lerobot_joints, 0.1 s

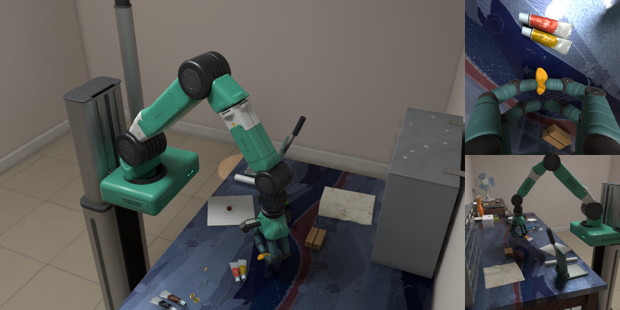R joints 13 38 105 0 37 -150, 528 -107 39, 0 0 -100, -73 68 0, 10, tips 18 -14 131, 18 11 131, -18 10 130, -18 -10 130. Torso joints 687. Camera 821 -975 915, -36 77 -52, 91 42 -1
{"j1.pos": 13.0, "j2.pos": 38.2, "j3.pos": 105.0, "j4.pos": 0.3, "j5.pos": 36.8, "j6.pos": -150.3, "grip.pos": 8, "thumb_x.pos": 18.4, "thumb_y.pos": -14.2, "thumb_z.pos": 130.8, "index_x.pos": 18.4, "index_y.pos": 11.5, "index_z.pos": 130.8, "middle_x.pos": -18.4, "middle_y.pos": 10.3, "middle_z.pos": 130.4, "ring_x.pos": -18.4, "ring_y.pos": -10.2, "ring_z.pos": 129.7, "t1.pos": 687.5}

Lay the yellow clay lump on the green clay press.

{"j1.pos": 10.2, "j2.pos": 35.4, "j3.pos": 111.1, "j4.pos": 1.5, "j5.pos": 33.3, "j6.pos": -145.6, "grip.pos": 6, "thumb_x.pos": 18.4, "thumb_y.pos": -13.6, "thumb_z.pos": 129.5, "index_x.pos": 18.4, "index_y.pos": 10.6, "index_z.pos": 129.6, "middle_x.pos": -18.4, "middle_y.pos": 10.2, "middle_z.pos": 130.5, "ring_x.pos": -18.4, "ring_y.pos": -10.7, "ring_z.pos": 129.7, "t1.pos": 687.5}
